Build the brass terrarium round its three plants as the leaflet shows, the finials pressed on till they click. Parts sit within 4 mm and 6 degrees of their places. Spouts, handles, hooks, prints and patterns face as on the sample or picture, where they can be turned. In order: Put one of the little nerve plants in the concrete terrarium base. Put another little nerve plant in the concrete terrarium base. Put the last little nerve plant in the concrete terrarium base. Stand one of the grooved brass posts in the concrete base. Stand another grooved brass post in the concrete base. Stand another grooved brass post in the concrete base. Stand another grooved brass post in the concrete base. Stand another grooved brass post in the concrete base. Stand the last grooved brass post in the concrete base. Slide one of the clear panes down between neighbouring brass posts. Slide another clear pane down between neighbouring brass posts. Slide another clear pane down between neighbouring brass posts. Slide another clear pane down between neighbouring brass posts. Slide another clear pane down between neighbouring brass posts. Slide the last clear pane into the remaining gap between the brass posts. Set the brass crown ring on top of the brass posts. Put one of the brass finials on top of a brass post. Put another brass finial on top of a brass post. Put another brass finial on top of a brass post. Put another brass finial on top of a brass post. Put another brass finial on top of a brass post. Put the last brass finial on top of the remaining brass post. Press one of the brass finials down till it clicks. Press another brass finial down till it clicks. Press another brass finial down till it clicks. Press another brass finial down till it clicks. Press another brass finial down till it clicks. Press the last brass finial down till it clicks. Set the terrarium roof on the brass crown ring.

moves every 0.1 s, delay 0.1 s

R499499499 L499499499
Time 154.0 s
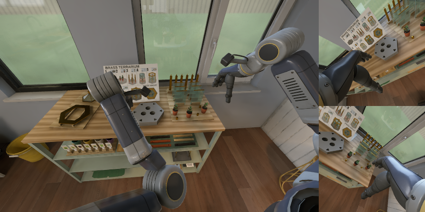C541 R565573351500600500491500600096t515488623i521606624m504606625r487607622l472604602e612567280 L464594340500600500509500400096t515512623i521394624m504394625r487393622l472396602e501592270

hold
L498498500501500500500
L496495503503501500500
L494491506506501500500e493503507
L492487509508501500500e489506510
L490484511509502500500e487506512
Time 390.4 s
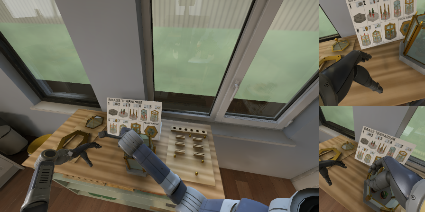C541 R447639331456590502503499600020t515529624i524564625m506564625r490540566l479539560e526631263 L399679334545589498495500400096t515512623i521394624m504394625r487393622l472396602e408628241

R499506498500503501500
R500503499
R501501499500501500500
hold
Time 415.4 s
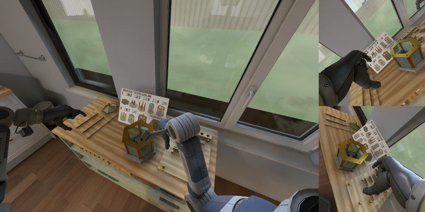C541 R503616323500600500473500596051t515502625i515591625m506544574r490540566l478539560e535631268 L395612344522594526440534428051t515498624i515408625m506456574r490460566l479461560e386608249

hold
hold
hold
R500501499 L500501499
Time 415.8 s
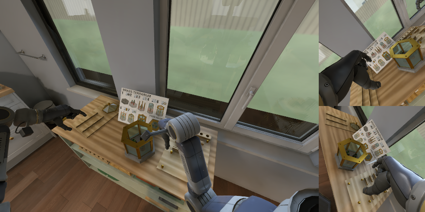C541 R504617322500600500473500596051t515502625i515591625m506544574r490540566l478539560e536631268 L395613344522594526440534428051t515498624i515408625m506456574r490460566l479461560e388608249

R502505498e500506500 L502504498e500506501
R503512498e500513501 L503511498e500513501
R502518499e500519501 L502517499e500518501
R501523500e501521498 L501523499e501521500
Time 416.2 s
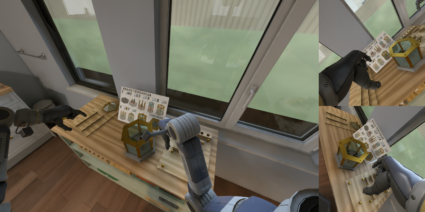C541 R504617322500600500473500596051t515502625i515591625m506544574r490540566l478539560e536632268 L395613344522594526440534428051t515498624i515408625m506456574r490460566l479461560e387608249

R500525499e502522496 L501524499e501522500
R501522499e501521498 L501522499e501521501
R502519499e500520501 L501519499e500520501
R502519499e499520501 L502518499e499520501
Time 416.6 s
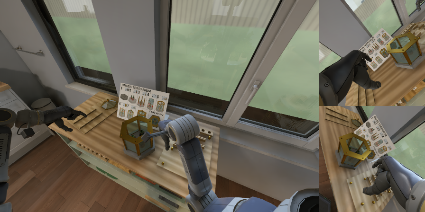C541 R504618322500600500473500596051t515502625i515591625m506544574r490540566l478539560e537632266 L396614344522594526440534428051t515498624i515408625m506456574r490460566l479461560e388609249

R501521499e500521500 L502520499e500520501
R501519499e500520501 L501519499e500520501
R501519499e499519501 L501519499e500519501
R501518499e499519501 L501518499e499519501
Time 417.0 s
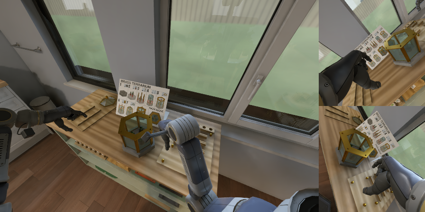C541 R504618322500600500473500596051t515502625i515591625m506544574r490540566l478539560e536632266 L396614344522594526440534428051t515498624i515408625m506456574r490460566l479461560e388609249

R501520499e500520501 L501519499e500520501
R501520499e500521500 L501519499e500520501
R501520499e500520501 L501519499e500520501
R501518499e499520502 L501518499e499519501
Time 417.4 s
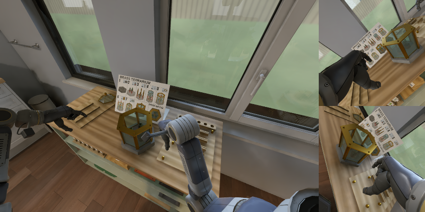C541 R504618322500600500473500596051t515502625i515591625m506544574r490540566l478539560e536632266 L395614344522594526440534428051t515498624i515408625m506456574r490460566l479461560e388608249

R501515499e497518505 L501514499e498518501
R501509499e497513505 L501509499e498513502
hold
L502499499
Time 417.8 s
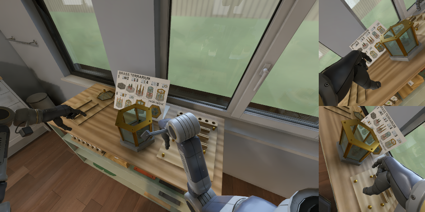C541 R504616322500600500473500596051t515502625i515591625m506544574r490540566l478539560e535631268 L395612344522594526440534428051t515498624i515408625m506456574r490460566l479461560e387608249

hold
hold
hold
R501499499
R501497499
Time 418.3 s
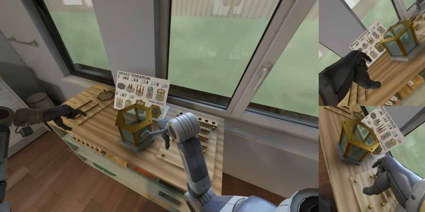C541 R504616322500600500473500596051t515502625i515591625m506544574r490540566l478539560e535631268 L396612344522594526440534428051t515498624i515408625m506456574r490460566l479461560e387608249

R501494499
R501490500e489496504 L501500500
R501489500501500500500e469494493
R501486500e448489483 L502500500
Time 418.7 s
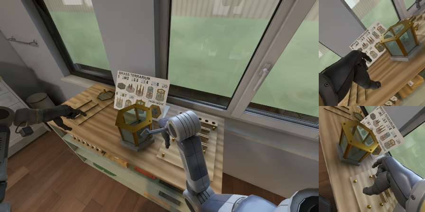C541 R504614323500600500474500596051t515502625i515591625m506544574r490540566l478539560e533630269 L395613344522594526440534428051t515498624i515408625m506456574r490460566l479461560e387608249

R501483498e440481482
R501480497e444474487
R501477498e451469493
R502476499499500500500e458467497 L502499500
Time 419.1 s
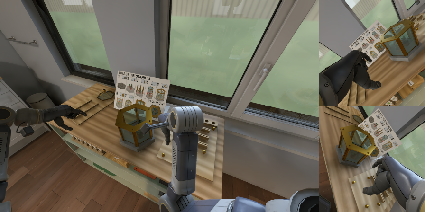C541 R504606323500600501473499596051t515502625i515591625m506544574r490540566l478539560e510623263 L396613345522594526440534428051t515498624i515408625m506456574r490460566l479461560e388608250

R502479499e469471499
R501484499e479478500
R501490499e487486499
R501494499e492492498
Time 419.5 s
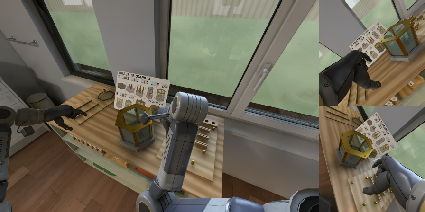C541 R504597322500600500473500596051t515502625i515591625m506544574r490540566l478539560e494609262 L396613345522594526440534428051t515498624i515408625m506456574r490460566l479461560e388608250

hold
hold
hold
R501499500
R500496501502500501500
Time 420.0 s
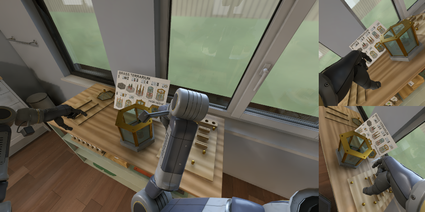C541 R504596322500600500473500596051t515502625i515591625m506544574r490540566l478539560e494608262 L396613345522594526440534428051t515498624i515408625m506456574r490460566l479461560e388608250

R499491504504501502500e502500505
R499485507506501504500e504500511
R498479510508501505500e506499515
R497473512510501507500e507498518
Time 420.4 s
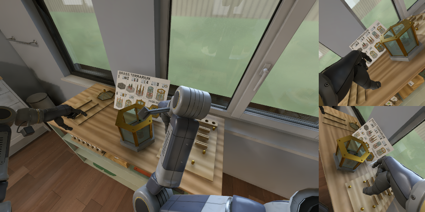C541 R503590326495600508475491596051t515502625i515591625m506544574r490540566l478539560e495608266 L396613345522594526440534428051t515498624i515408625m506456574r490460566l479461560e388608250

R496468513512501508500e509498521
R495464512514501508500e512498524
R494460510515500508500e515497526
R493458508516498508500e518496528
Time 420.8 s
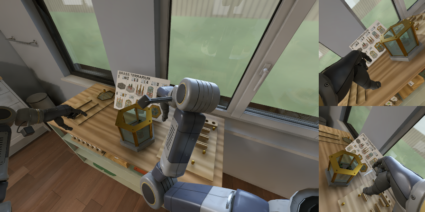C541 R500577332486596525478472593051t515502625i515591625m506544574r490540566l478539560e498606273 L396613345522594526440534428051t515498624i515408625m506456574r490460566l479461560e388608250

R493458505516497508500e522496530
R491460502516496507500e526496530
R488463498515495506500e530495530
R486469494513494504500e534494530
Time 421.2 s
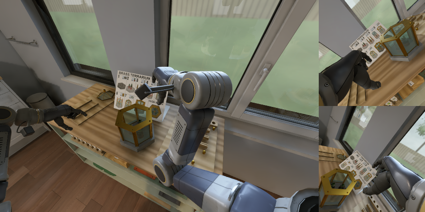C541 R494557335474584548477446581051t515502625i515591625m506544574r490540566l478539560e511604290 L396613345522594526440534428051t515498624i515408625m506456574r490460566l479461560e388608250

R485478491510492501500e538493529
R484488489507491499500e541493526
R484498488505491498500e543493522
R485510488501492496500e545493520
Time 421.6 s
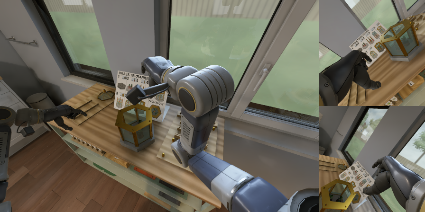C541 R486551331469578554467437571051t515502625i515591625m506544574r490540566l478539560e528600301 L396613345522594526440534428051t515498624i515408625m506456574r490460566l479461560e388608249

R488521489497493494500e547492517
R492530491494494493500e548492512
R498537492491496492500e548491508
R504542494488498492500e546490505
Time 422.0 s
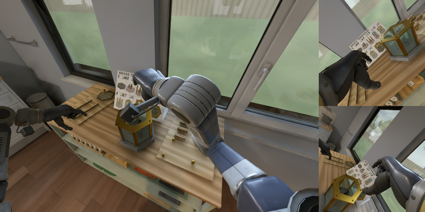C541 R482564327474585545455448572051t515502625i515591625m506544574r490540566l478539560e549596307 L396613345522594526440534428051t515498624i515408625m506456574r490460566l479461560e388608249

R510545496485501492500e545489503
R515546498484504492500e542487500
R520544498484506492500e538487497
R524541499485508493500e535487495
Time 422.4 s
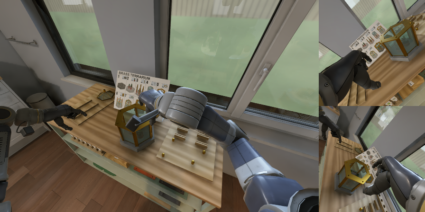C541 R488584325486596525454471584051t515502625i515591625m506544574r490540566l478539560e567591307 L396613345522594526440534428051t515498624i515408625m506456574r490460566l479461560e387608249

R526537499486510494500e534486495
R525532499487510495500e528488494
R523527498488510495500e522489495
R520521498491508496500e517491495
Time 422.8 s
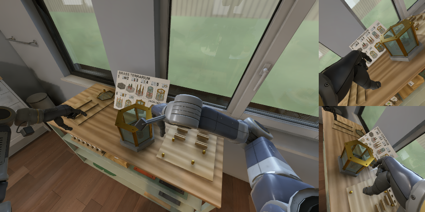C541 R499599324497600507466492594051t515502625i515591625m506544574r490540566l478539560e579586305 L396613345522594526440534428051t515498624i515408625m506456574r490460566l479461560e387608249

R516515498493506497500e513493496
R511509499496504498500e508496497
R505504499498502499500e503498499
hold
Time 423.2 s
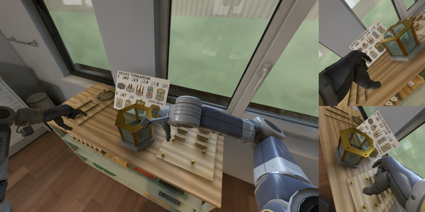C541 R504604324500600500473500596051t515502625i515591625m506544574r490540566l478539560e584584303 L396613345522594526440534428051t515498624i515408625m506456574r490460566l479461560e387608249

hold
R501499499
hold
R501500499t500507500i500491500
R501501499t500511500i500488500
R501506499t500511500i500488500
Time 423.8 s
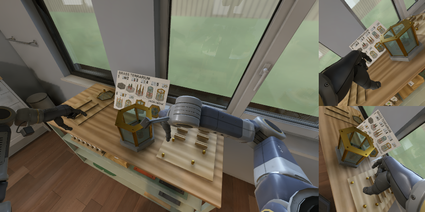C541 R504604324500600500473500596041t515507625i515584625m506544574r490540566l478539560e584584303 L396613345522594526440534428051t515498624i515408625m506456574r490460566l479461560e387608249

R501512499t500510500i500488500
R501519499t500510500i500488500
R501527499t500509500i500495500
R501535499t500508500i500495500e507519487
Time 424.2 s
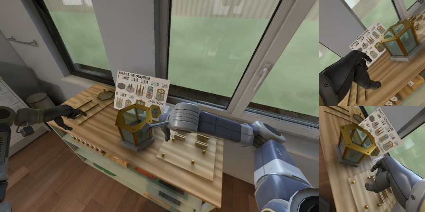C541 R504613324500600500472500596022t515520625i515571626m506543574r490540566l478539560e585589300 L396613345522594526440534428051t515498624i515408625m506456574r490460566l479461560e387608249

R501543499501501500500t500502499i500494499e509520485
R502547499t500502500i500497500e509522483
R502548499t500503499i500497499e508523481
R501544499t500507499i501495499m500500498r500500498l501501498e506519483
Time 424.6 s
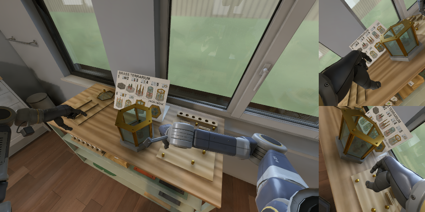C541 R504633324500600500473500596016t515524624i515567625m506543574r490540566l478539560e589599293 L396613345522594526440534428051t515498624i515408625m506456574r490460566l479461560e387608249

R501539498t500501500i500501500m500500501r500500501l501500500e504515486
R501531499m500500501r500500501
R501522499l500500501
R501514499
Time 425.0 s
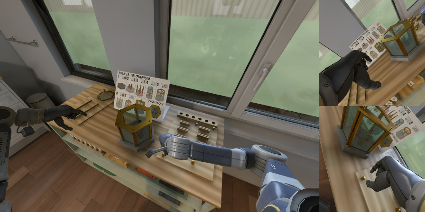C541 R504647324500600500473500596015t515525624i515568625m506543574r490540566l479539559e590604288 L396613345522594526440534428051t515498624i515408625m506456574r490460566l479461560e387608249

R500507499
R501503499
hold
hold
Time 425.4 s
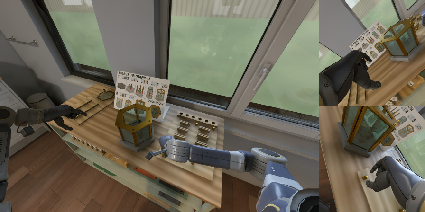C541 R504649324500600500473500596016t515525624i515568625m506543574r490540566l479539560e590605287 L396613345522594526440534428051t515498624i515408625m506456574r490460566l479461560e387608250

hold
R499506499
R499513499500499501500
R499517499
R500515499e499503498
